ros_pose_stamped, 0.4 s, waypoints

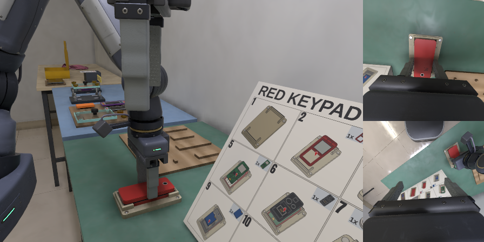R 443 -43 287, 0 0 -100, 0 100 0, 110. L 415 152 36, 0 0 -100, -47 88 0, 49. Base. Camera 481 -317 336, 1 95 -31, 100 0 3
right_pose: {position: {x: 0.4434, y: -0.0434, z: 0.2871}, orientation: {x: 0.000, y: -1.000, z: 0.000, w: 0.001}}
right_gripper: {position: 0.1100}
left_pose: {position: {x: 0.4150, y: 0.1523, z: 0.0358}, orientation: {x: -0.241, y: 0.970, z: -0.001, w: 0.001}}
left_gripper: {position: 0.0493}
base: {forward: 0.0000, left: 0.0000, turn_left: 0.000}

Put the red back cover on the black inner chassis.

right_pose: {position: {x: 0.4434, y: -0.0436, z: 0.2871}, orientation: {x: 0.000, y: -1.000, z: 0.000, w: 0.001}}
left_pose: {position: {x: 0.4158, y: 0.1524, z: 0.0345}, orientation: {x: -0.241, y: 0.970, z: -0.001, w: 0.001}}
left_gripper: {position: 0.0643}
